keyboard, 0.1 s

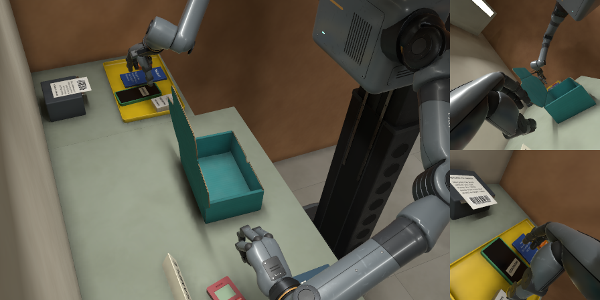R -221 873 1214, 1 100 0, -62 1 78, 83, tips 17 -3 123, 28 97 125, 6 97 124, -13 40 67. L 98 823 544, -34 71 62, 34 71 -62, 30, tips 17 -24 124, 26 -70 125, 6 -70 125, -13 -40 67. Base. Camera 979, 4 70 71, 100 -5 0

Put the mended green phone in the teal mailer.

R> a5 f8 w3 e4
